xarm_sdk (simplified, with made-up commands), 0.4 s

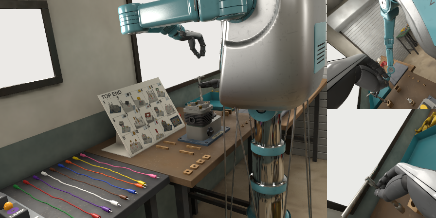R 497 -355 183, 76 65 0, 63 -74 -24, 4, tips 15 38 124, 20 56 125, 4 57 124. L 334 -98 381, -9 -33 -94, 25 90 -34, 4, tips 15 -37 124, 24 -56 125, 6 -56 125. Base. Camera -340 1027 498, 61 -75 -26, -79 -61 -10
right.set_servo_cartesian([497.4, -354.9, 183.3, -89.8, -75.9, -50.0])
right.set_gripper_position(32)
right.move_thumb(15.0, 38.0, 123.6)
right.move_index(20.2, 56.2, 124.8)
right.move_middle(3.9, 56.9, 124.2)
left.set_servo_cartesian([333.8, -98.4, 381.4, -160.0, -0.1, 164.3])
left.set_gripper_position(35)
left.move_thumb(15.1, -37.4, 124.4)
left.move_index(23.8, -56.3, 125.4)
left.move_middle(6.3, -56.4, 125.3)
base.move(0.0, 0.0, 0.0)

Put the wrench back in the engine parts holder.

right.set_servo_cartesian([497.2, -352.2, 184.8, -90.1, -76.0, -49.7])
right.set_gripper_position(0)
right.move_thumb(17.0, 52.6, 117.8)
right.move_index(20.8, 46.8, 121.2)
right.move_middle(4.3, 51.6, 121.7)
left.set_servo_cartesian([333.5, -95.3, 381.8, -159.9, 0.0, 164.3])
left.move_thumb(14.9, -37.4, 124.5)
left.move_index(23.5, -56.7, 125.4)
left.move_middle(6.3, -56.6, 125.4)
base.move(7.4, -33.5, -0.2)
